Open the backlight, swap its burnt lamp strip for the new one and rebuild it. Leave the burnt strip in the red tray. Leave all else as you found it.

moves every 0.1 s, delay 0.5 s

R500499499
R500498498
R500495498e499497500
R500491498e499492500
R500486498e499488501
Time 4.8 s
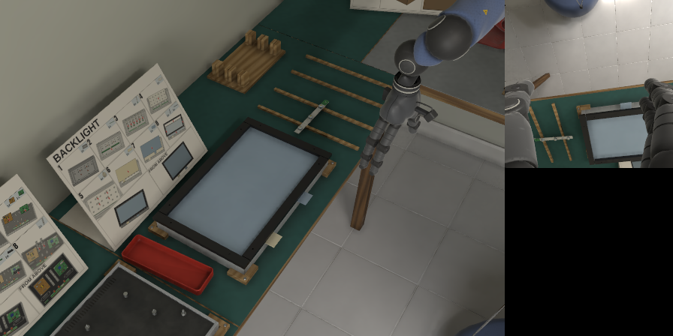C547 R590769512500600501430501429152t500408677i515590678m485590678e679663576

R500483498e498485501
R500480499e499482501
R500476499e500479500
R500472499e501478500
R500473498e500478500
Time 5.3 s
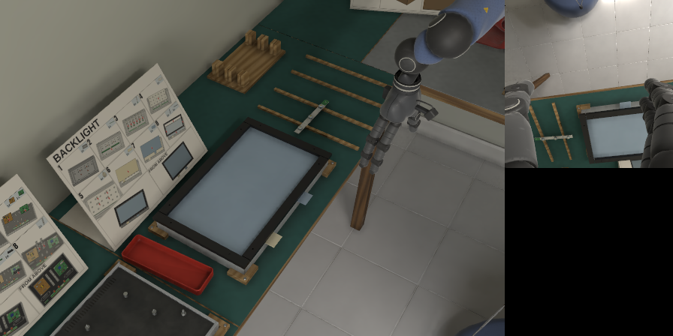C547 R590767512500600500430500429152t500408677i515590678m485590678e679661575

R500476498e499479501
R500478498e499480501
R500479499e499481501
R500478499e499480500
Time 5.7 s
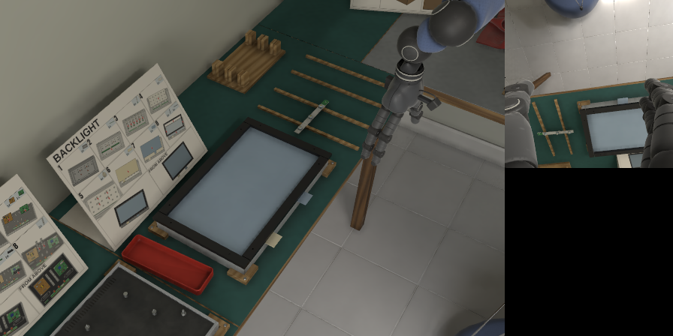C547 R590759512500600500430500429152t500408677i515590678m485590678e679653575

R501479498e498481501
R500477498e499480501
R500479498e499480501
R500478498e499479500
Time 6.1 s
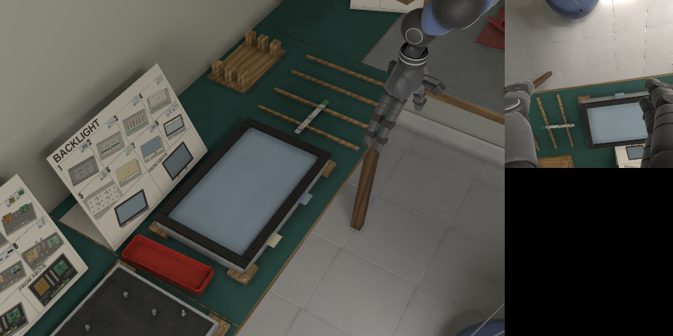C547 R590749512500600500430500429152t500408677i515590678m485590678e679644575

R500478498e499480501
R500478498e499481501
R500479499e499482501
R500479499e499481501
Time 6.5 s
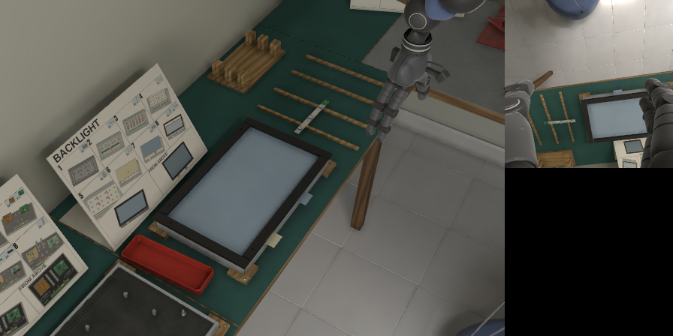C547 R590740512500600500430500429152t500408677i515590678m485590678e679635575

R500479498e499480501
R501477498e499479501
R500477498e498479501
R500475498e499478501
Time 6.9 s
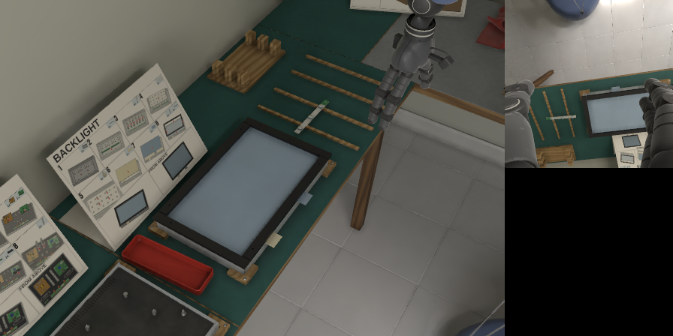C547 R590731512500600500430500429152t500408677i515590678m485590678e679626575

R500478498e498479501
R500477498e499479501
R500477499e499479501
R500475498e500478500
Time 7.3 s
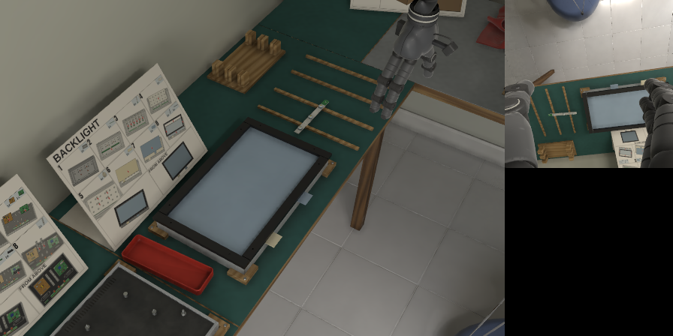C547 R590722512500600500430501429152t500408677i515590678m485590678e680617575

R501478498e499480501
R500478498e498480501
R500477498e499479501
R500477498e499479500
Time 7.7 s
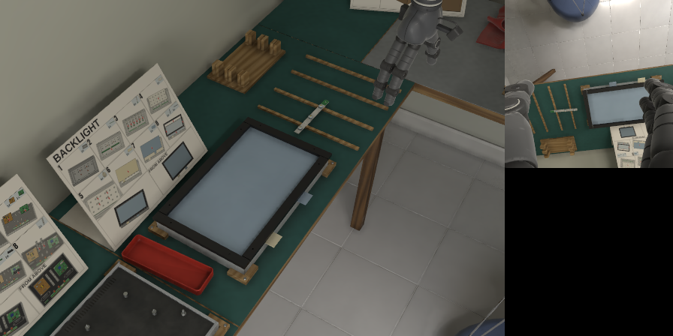C547 R590713512500600500430501429152t500408677i515590678m485590678e679608575

R500477498e499480501
R500479498e498481501
R500482498e497482502
R500487498e497485502
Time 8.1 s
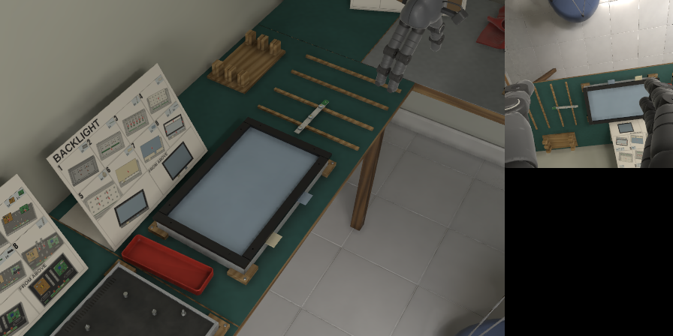C547 R590704512500600500430500429152t500408677i515590678m485590678e679599575

R500490499e498490502
hold
R500497498
hold
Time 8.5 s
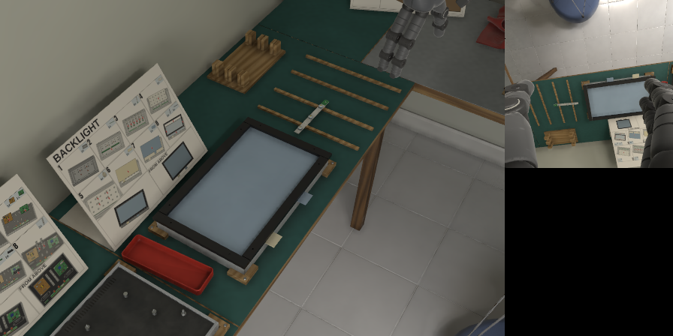C547 R590694512500600500430500429152t500408677i515590678m485590678e679589575

hold
hold
B500501500
B500507503
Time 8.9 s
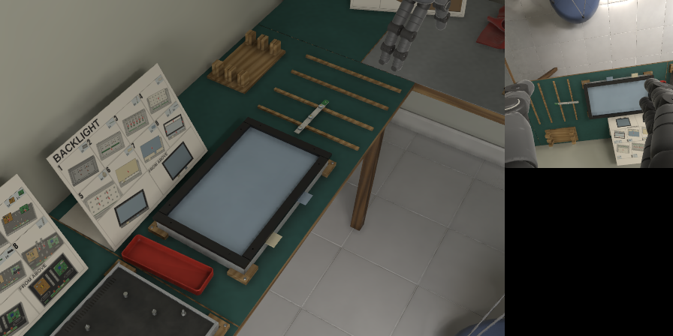C547 R590691512500600500430501429152t500408677i515590678m485590678e679585576

R500499498 B501517506
B502529510
B503539513
B503549517
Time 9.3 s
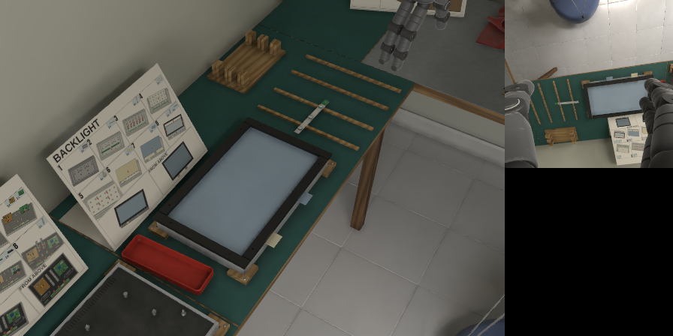C547 R590691512500600500430500429152t500408677i515590678m485590678e679585576

B503556520
B503563522
B503567523
B503569524
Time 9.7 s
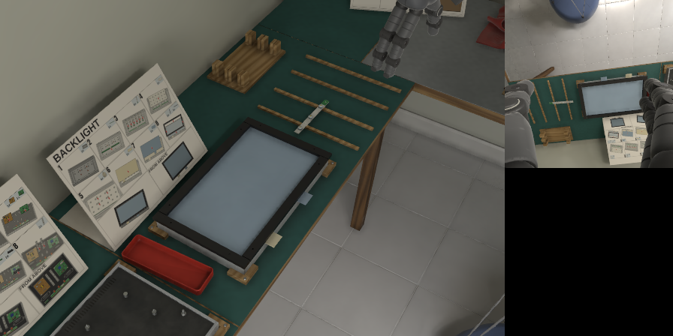C547 R582691504500600500432500427152t500408677i515590678m485590678e671585570

B503570524
B503567524
B503564523
B503559521
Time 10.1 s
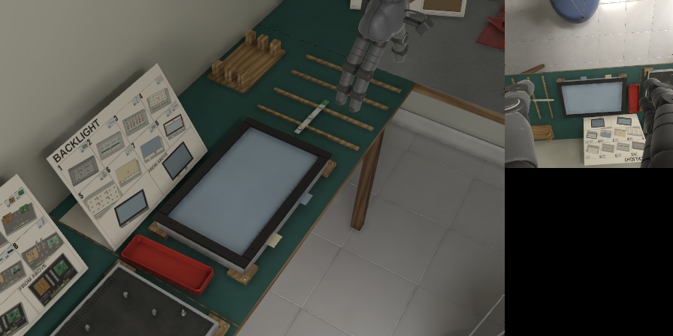C547 R561691479500600500436500423152t500408677i515590678m485590678e648585552

B503552518
B503542515
B502533511
B501521507
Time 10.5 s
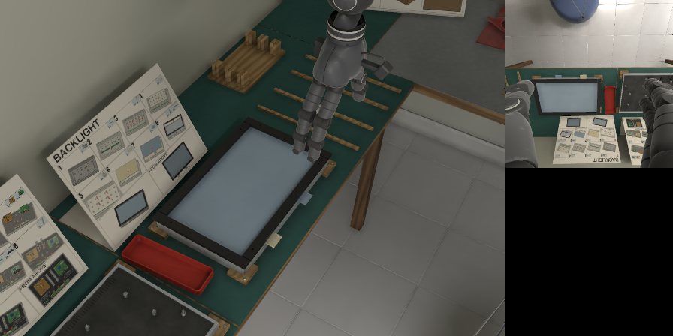C547 R539691448500600501441501419152t500408677i515590678m485590678e621585527

hold
hold
hold
hold
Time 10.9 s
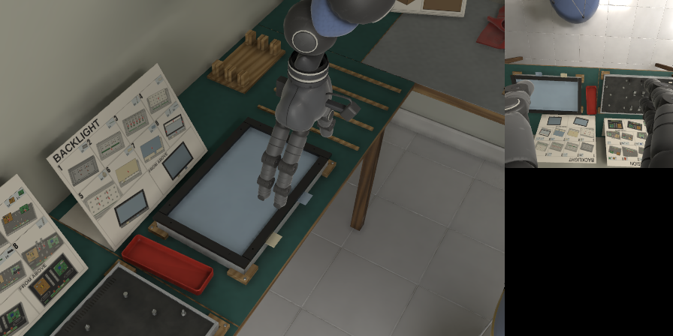C547 R524691425500600501446501416152t500408677i515590678m485590678e601585507

hold
hold
R502505507500498500500t500507500i500493500m500493500
R505512521500495500500t500512500i500488500m500488500
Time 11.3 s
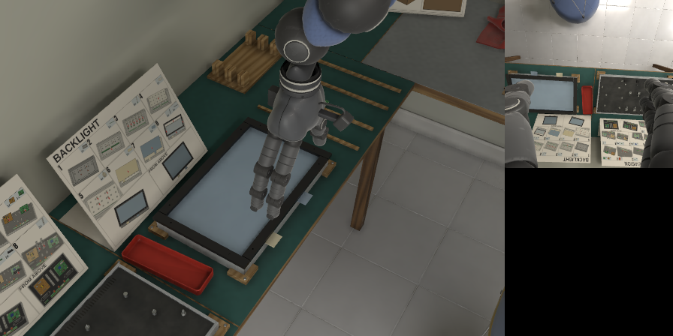C547 R522690422500600501446501416152t500408677i515590678m485590678e597585502

R507520536500492500500t500511500i500489500m500489500
R508526546500489500500t500509499i500490499m500490499e513512534
R510531553500487500500t500507500i500489500m500489500e517514539
R511532555500486500500t500506500i500489500m500489500e519515540
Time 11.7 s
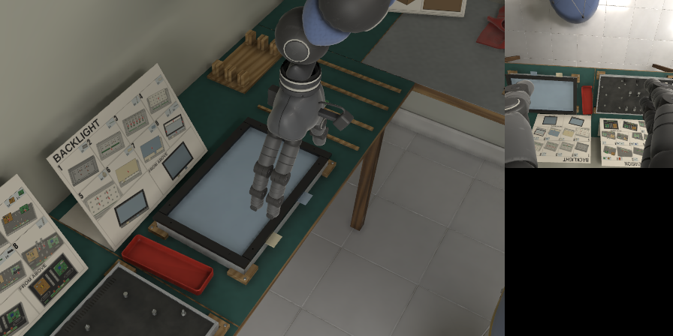C547 R522691421500600501446501416152t500408677i515590678m485590678e596585502

R511533556501486500500t500506500i500488500m500488500e518518539
R510533557501487500500t500507500i500489500m500489500e519519538
R510534557501486500500t500507500i500489500m500489500e520519536
R510533557500486500500t500508500i500488500m500488500e521518534
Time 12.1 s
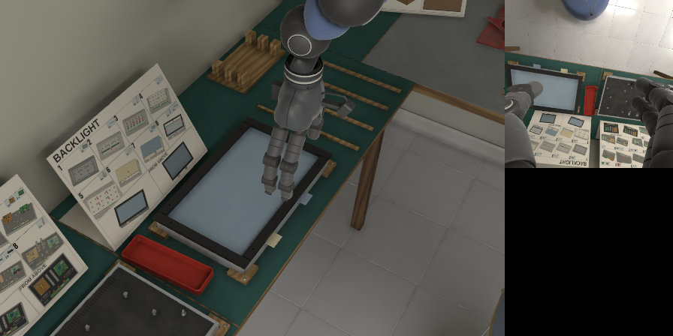C547 R525700438500600500458500409129t500423677i515575678m485575678e600589513

R511533556501487500500t500508500i500488500m500488500e521519533
R510533557501487501500t500509500i500488500m500488500e521520532
R510533557501486501500t500509500i500488500m500488500e521521530
R510533558501486501500t500510500i500488500m500488500e521521528
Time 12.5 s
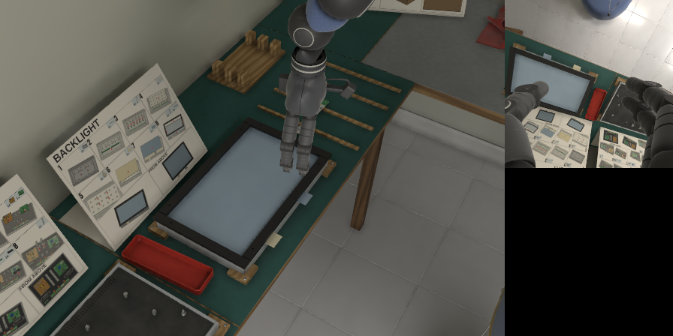C547 R529715463500600500477500403107t500431677i515561678m485561678e609596529

R511533558501486500500t500509500i500488500m500488500e521522527
R510532557501486500500t500511500i500488500m500488500e520525527
R510532556501486501500t500511500i500487500m500487500e521537533
R510534558501486501500t500512500i500487500m500487500e522541534
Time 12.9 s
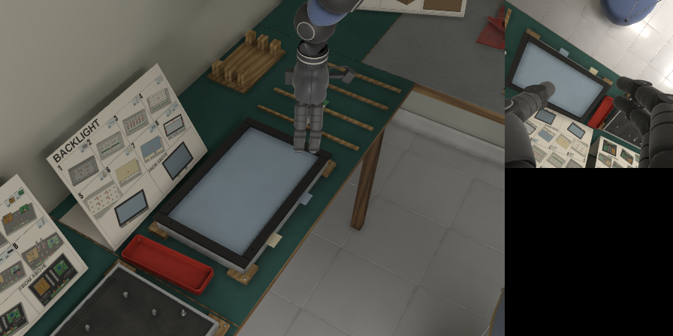C547 R533729487500600500497500400083t500441677i515547678m485547678e618603543

R510534558501487501500t500512500i500487500m500487500e523546533
R510533558501487500500t500513500i500494500m500494500e521539526
R510532556502486500500t500513500i500495500m500495500e519536522
R510531557502486501500t500513500e520538521
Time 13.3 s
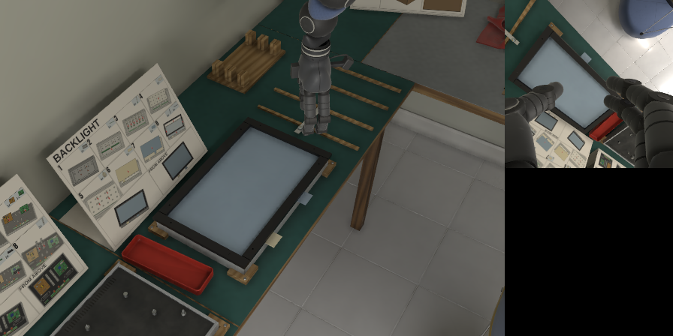C547 R538743511501600500518499402057t500453677i515532678m485532678e627612554

R510533557501487501500t500503499i500497499m500497499
R510533558501487501500t500509496i500491497m500491497e519535517
R510532558502486501500t500503499i500498499m500498499e515536515
R510533557502486500500t500510497i500494498m500494498
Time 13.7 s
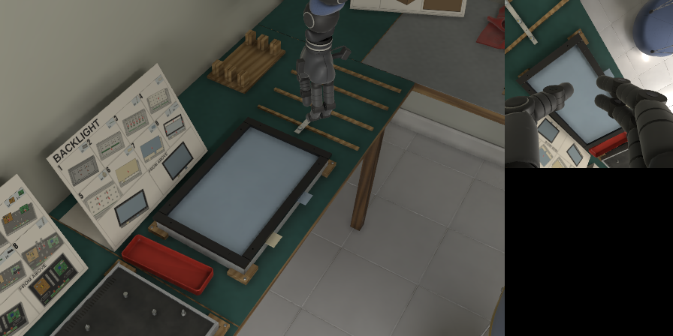C547 R542758536501600499537499407029t500468677i515520678m485520678e637629567

R510533558501486500500t500515495i500490496m500490496e512534511
R510532558501486501500t500499501i500504501m500504501e508534509
R510532558501486501500t500498502i500503501m500503501e506530507
R509532557502486501500t500492504i500509503m500509503e503533506
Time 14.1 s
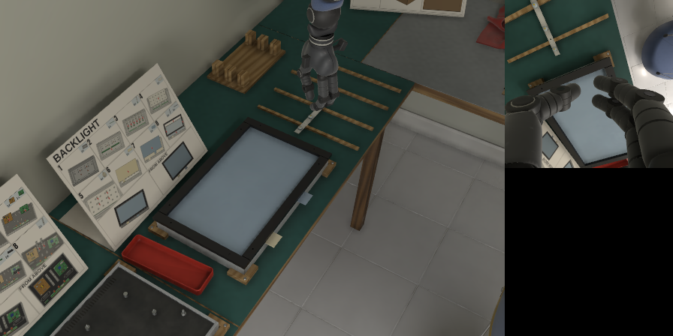C547 R546772561500600499555499417012t500479675i515514677m485514677e645643575

R508534551502488501500t500497502e498532504
R508536542502490501500e494528502
R504532526502494501500
R501525510501497501500
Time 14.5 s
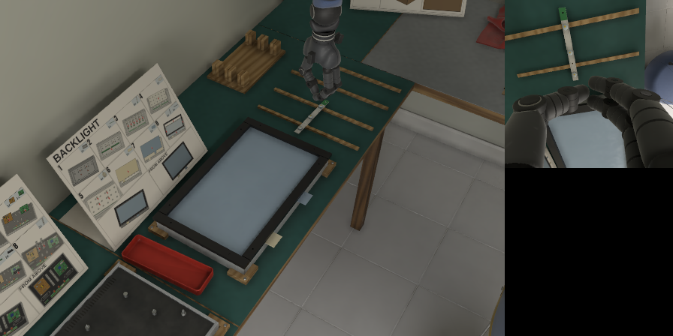C547 R551787585501600499571499430002t500486674i515511676m485511676e650656579

R500514501
R499503499
hold
hold
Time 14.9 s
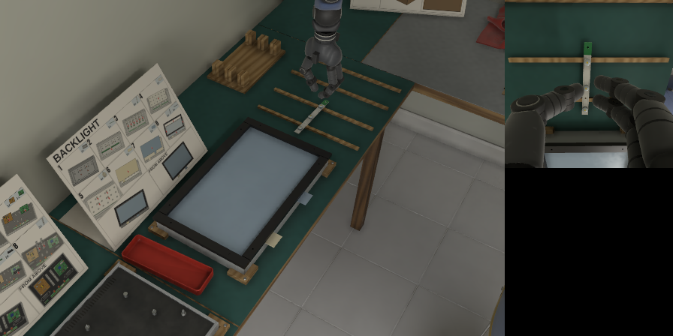C547 R554802606501600500582499443013t500482676i515517678m485517678e650667581

hold
hold
R500498498
R499497497
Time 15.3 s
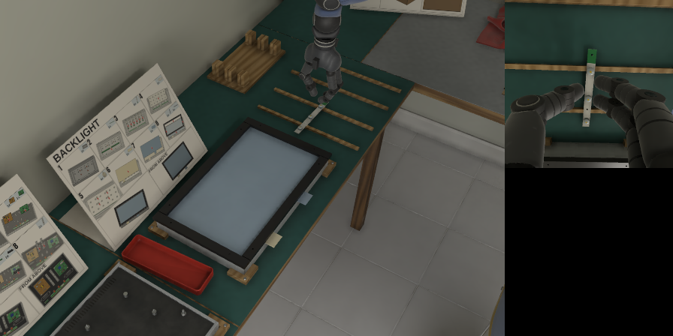C547 R554808607500600500583500444013t500481676i515517678m485517678e649671581

R499497497
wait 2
R500507496
R499516494501501500500
R498523493
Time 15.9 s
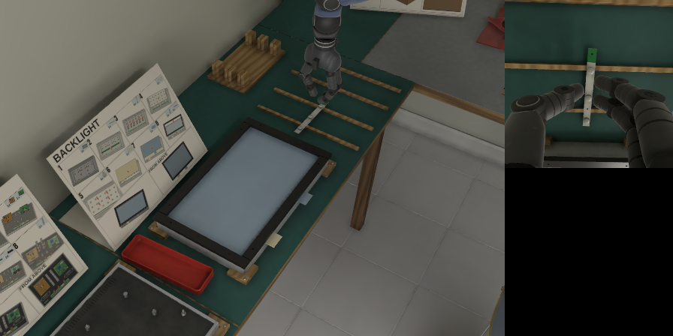C547 R554808607500600500583500444013t500481676i515517678m485517678e649671581

R497522494501501500500
R499519495
R500511497
R501505498
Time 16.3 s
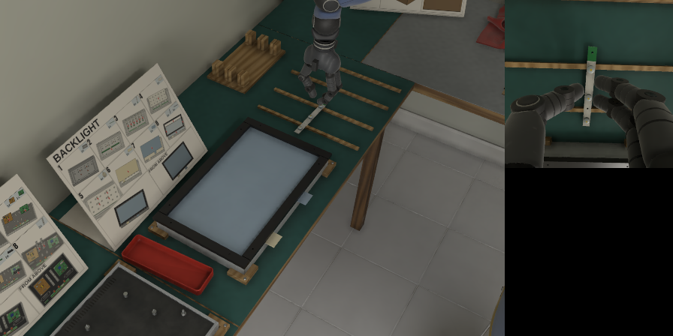C547 R554810606500600500582500443013t500482676i515517678m485517678e649672581

hold
hold
hold
Rt500505500i500496500m500496500
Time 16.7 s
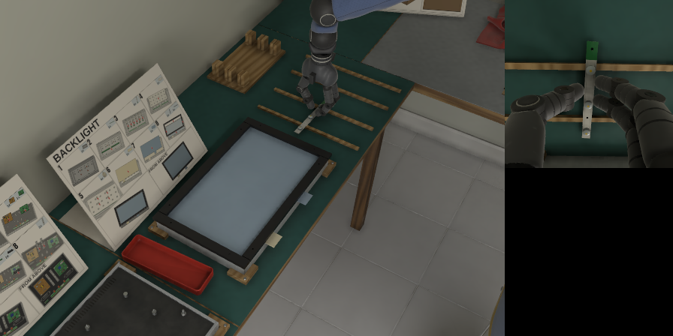C547 R553819604501600501582500442013t500482676i515517678m485517678e645677580

hold
Rt500505500i500496500m500496500
Rt500505500i500496500m500496500
Rt500505500i500496500m500496500
Rt500505500i500496500m500496500
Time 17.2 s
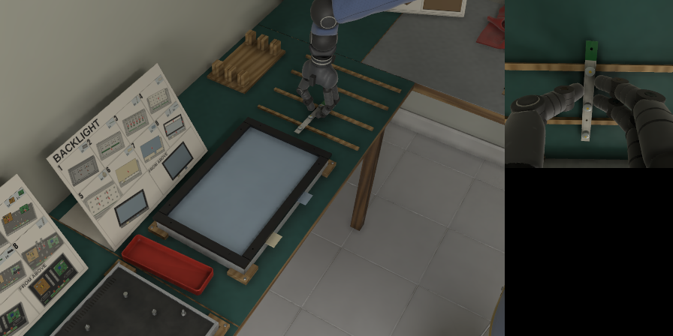C547 R553820604500600501582500442013t500482676i515517678m485517678e645679580

R501498499t500503500i500496500m500496500
Rt500502499i500498499m500498499
Rt500508497i500494498m500494498
Rt500513494i500490496m500491496
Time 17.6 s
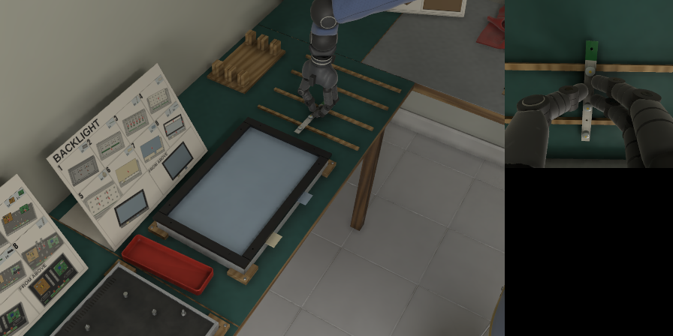C547 R553820604500600501582500442001t500488676i515512678m485512678e645678580

R500497498t500514493m500489495
R500495498i500489495m500489495
R500491499
R500487499
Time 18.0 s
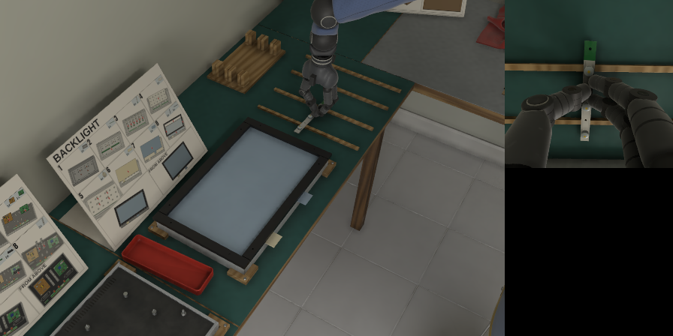C547 R553820604500600501582500442000t500492676i515509678m485509678e645678580

R499481500e497492499
R495474502e495487498
R484474510500499500500e486499496
R469484520500498499500e467515491
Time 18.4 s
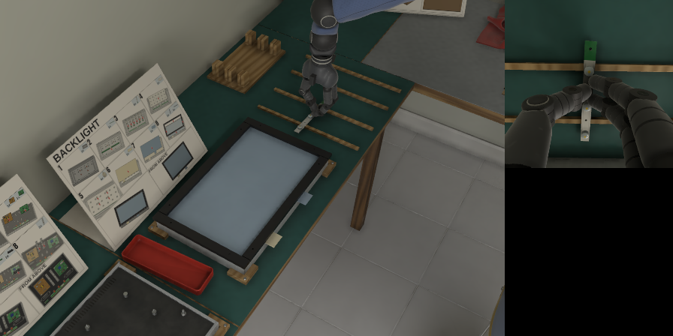C547 R553819604500600501582500442000t500492676i515509678m485509678e646678580

R459493528499498499500e448518484
R454499530500497500500e439515478
R460504526501497500500e442519477
R472513518e453524478
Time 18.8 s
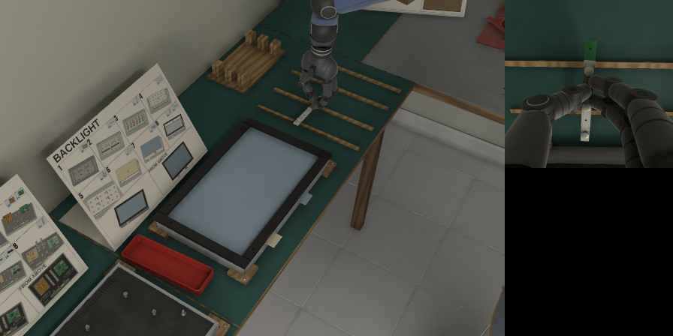C547 R551811606500600501582501443000t500492676i515509678m485509678e646674580

R486520509e469525484
R495519504e482522490
R499513500501499501500e490517494
R502510499
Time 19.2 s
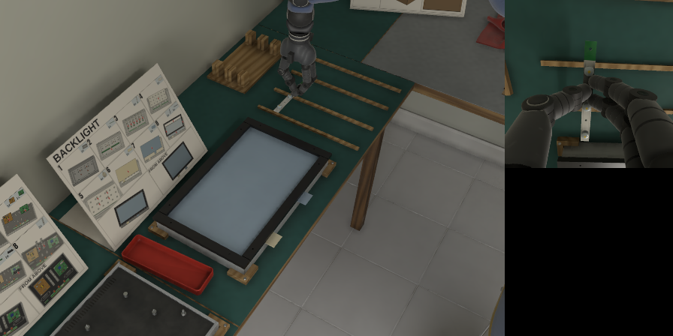C547 R534809617501600499584499445000t500492676i515509678m485509678e629678575

R501506498
hold
hold
hold
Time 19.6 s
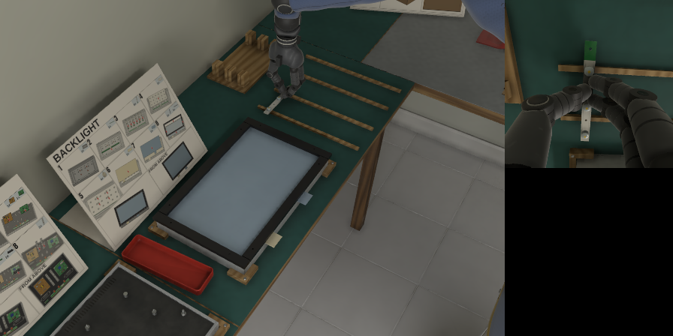C547 R529817621501600500584499446000t500492676i515509678m485509678e616685569

hold
hold
hold
R502498499
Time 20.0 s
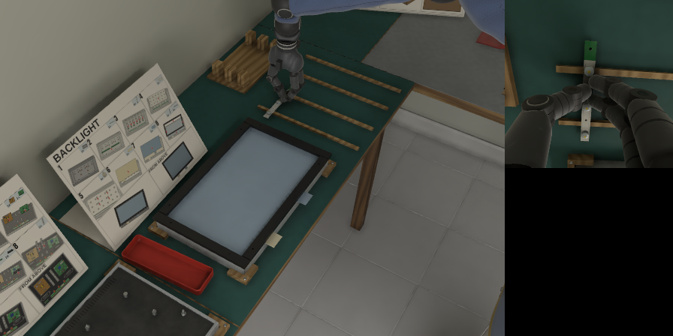C547 R529820621501600500585499447000t500492676i515509678m485509678e616688569

hold
hold
R501498498
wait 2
Rt500508496i500494497m500494497
Rt500497499i500502499m500502499
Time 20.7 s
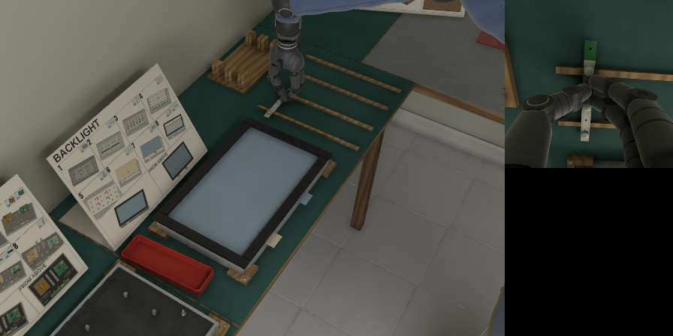C547 R529820621501600500585500447000t500492676i515509678m485509678e616688569

Rt500490500i500507500m500507500
Rt500489501i500509501m500509501
Ri500507501m500507501
Rt500497500
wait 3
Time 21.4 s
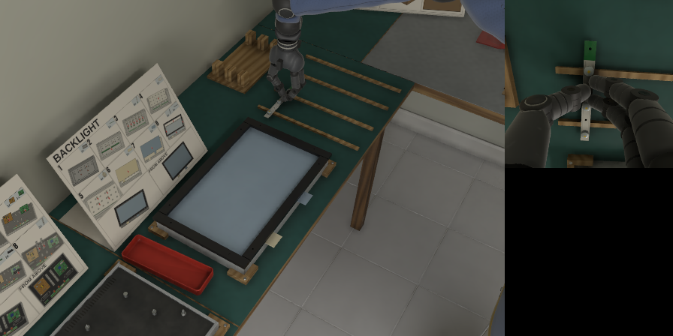C547 R529820621501600500585500447000t500489676i515511677m485511677e617688569

R501497498
R501495498
R501492499
R501486499
R500480498
R500471498
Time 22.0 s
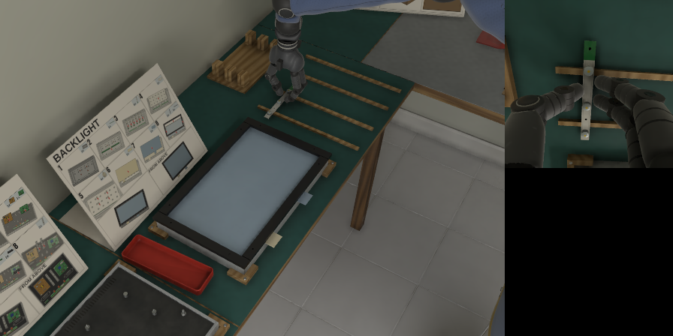C547 R529820621501600500585500447013t500482676i515517678m485517678e617688569

R500464498
R501465498
R500472498
R500484498
